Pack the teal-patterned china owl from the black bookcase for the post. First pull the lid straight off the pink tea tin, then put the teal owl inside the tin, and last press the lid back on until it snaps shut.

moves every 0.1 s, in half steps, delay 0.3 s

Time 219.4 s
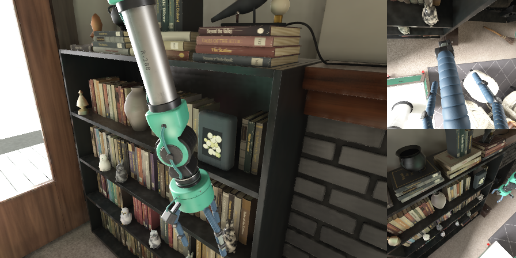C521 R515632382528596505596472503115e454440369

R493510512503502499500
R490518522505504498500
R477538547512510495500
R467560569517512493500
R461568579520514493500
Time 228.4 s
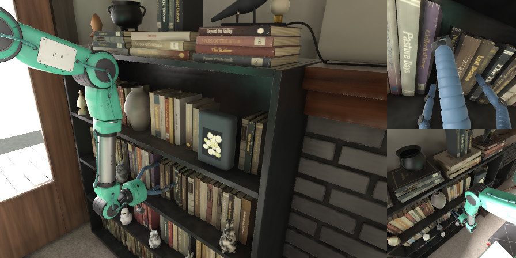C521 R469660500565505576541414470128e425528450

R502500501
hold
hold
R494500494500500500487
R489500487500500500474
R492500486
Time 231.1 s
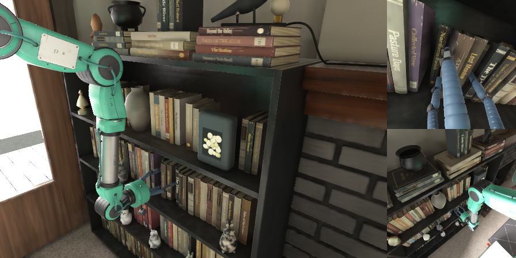C521 R473659496564507576543414472084e430526446

R512494491
R511494492
hold
hold
hold
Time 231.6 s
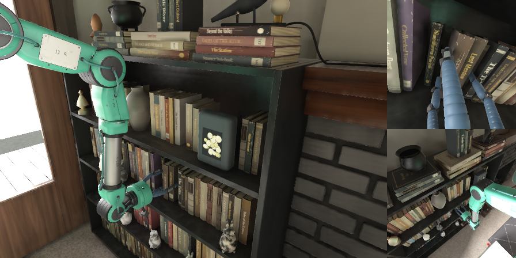C521 R476659494564507576543414472084e433526443

R492488498
R483482493
R470484479
R463488464
R456492451
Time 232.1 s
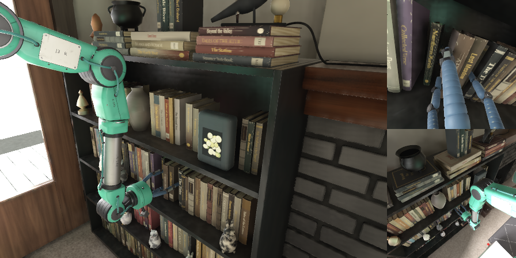C521 R475658493565507576542414472084e433526443

R455492448e502518501
R454494447
R455494448
R454494447
R455494445
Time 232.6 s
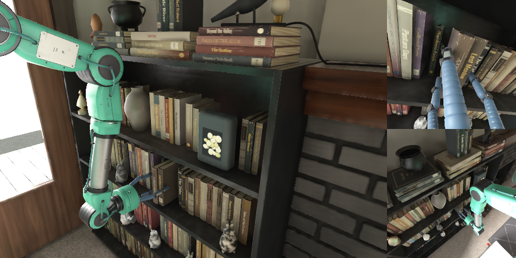C521 R464656481565507575542414472084e431525444

R462494445
R478494440
R515496440
R547496439
R567496441
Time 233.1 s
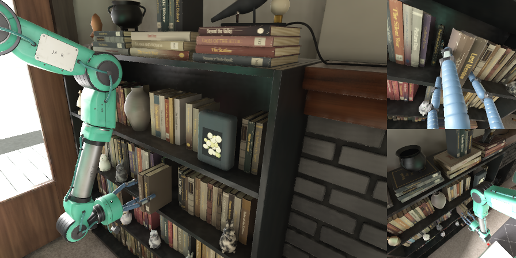C521 R453656466565507576542414472084e430529442

R569496440
R569496440
R568496442
R568496442
R568494442
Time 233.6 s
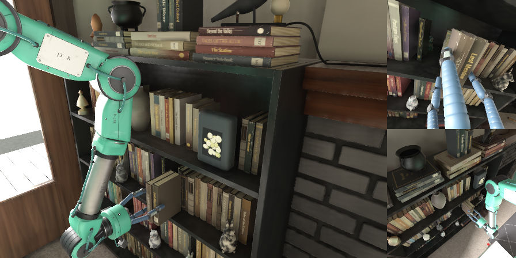C521 R464656452565507576542414472084e450530420

R566494443e550498409
R563494448e542500418
R556496460
R548496479
R538502502
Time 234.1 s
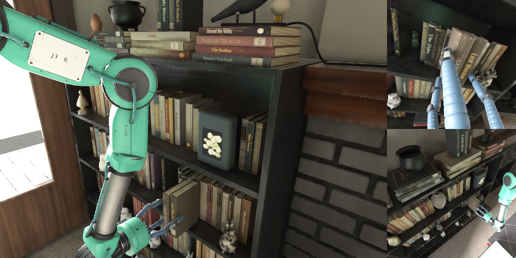C521 R484656435565507576542414472084e466528392

R529504518
R520502522
R516498520
R514500519
R514498519
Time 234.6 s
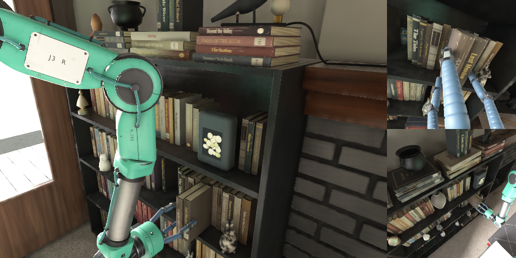C521 R495657433565507575542414472084e470527384

R515498518
R515500515
R510506510
R503508506
hold
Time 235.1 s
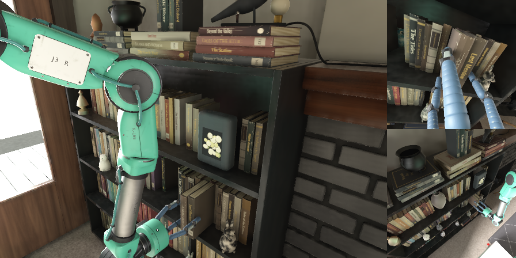C521 R499658438565505575541414471084e469528388

hold
hold
R500498500
R502502501500500500515
hold
hold
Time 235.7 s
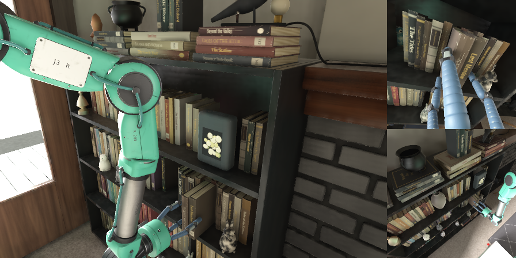C521 R500660438565505575541414471084e469529389

hold
hold
hold
R496502498
hold
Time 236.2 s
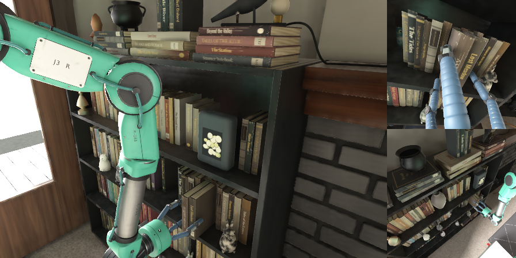C521 R500660439565505575541414471100e469529389

R495500497
R481498480
R466498463
R453498461504500502500
R446498477508500507500
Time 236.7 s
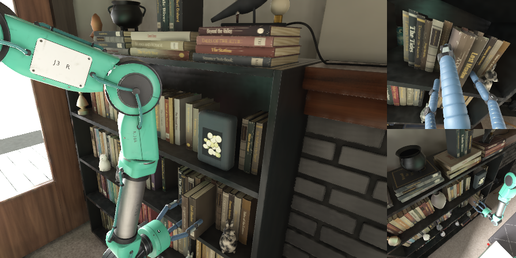C521 R499660438565505575541414471099e469530389

R434498516513500514500
R426498551520500522460
R427500567524502527460
R432500570524502527460
R443500567524502527500
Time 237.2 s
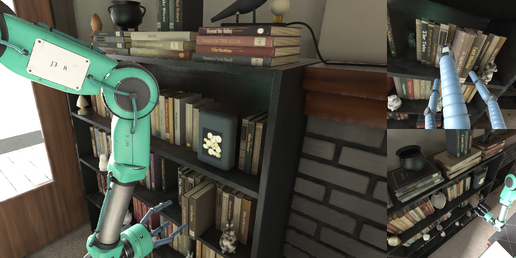C521 R484659435565506576548419465099e467532388

R456500565524502527460
R461498563526502528475
R463500564526502528500
R463500564524502527500
R463498564523502529500
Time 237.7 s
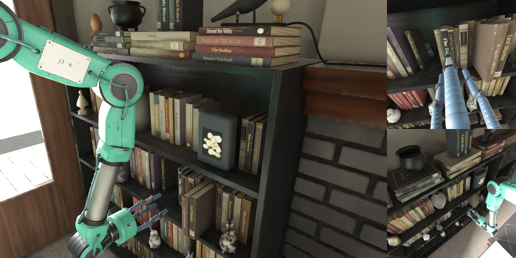C521 R469660453565505576565445448059e452534416

R463498564523502529500
R464500565524502527500
R470500568522502526500
R478498570521502525500
R499498568514502519500
